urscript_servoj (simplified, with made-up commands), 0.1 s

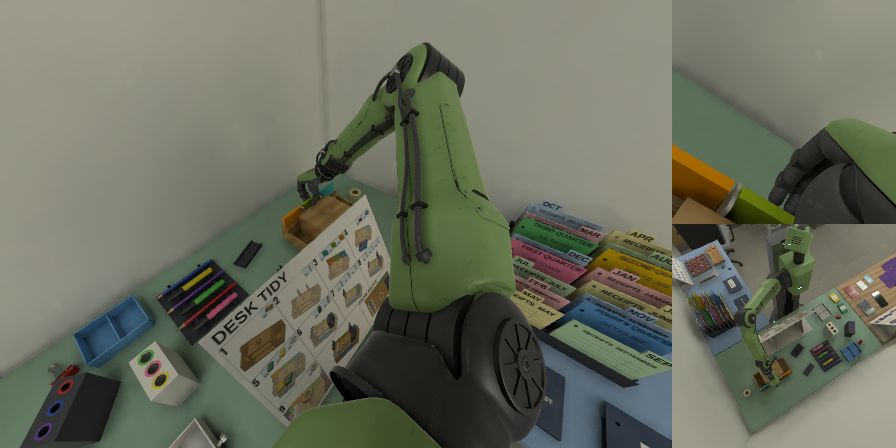R joints -51 129 87 3 130, 565 -452 107, 3 0 -100, 100 -1 3, 18, tips 15 30 125, 23 63 126, 7 63 125, -10 40 66. Torso joints 626. Base. Head -49 46. Camera 103 -61 603, 46 -52 -72, -75 -66 0
servoj([-0.8958, 2.2592, 1.5154, 0.0557, 2.2660])
rq_move(207)
set_thumb([0.015, 0.030, 0.125])
set_index([0.023, 0.063, 0.126])
set_middle([0.007, 0.063, 0.125])
set_ring([-0.010, 0.040, 0.066])
set_torso([0.626])
set_base([0.000, 0.000, 0.0000])
set_head([-0.8510, 0.8003])

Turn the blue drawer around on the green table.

servoj([-0.8957, 2.2608, 1.5119, 0.0582, 2.2675])
rq_move(206)
set_index([0.023, 0.064, 0.126])
set_middle([0.007, 0.064, 0.126])
set_torso([0.643])
set_base([0.000, 0.000, -0.0001])
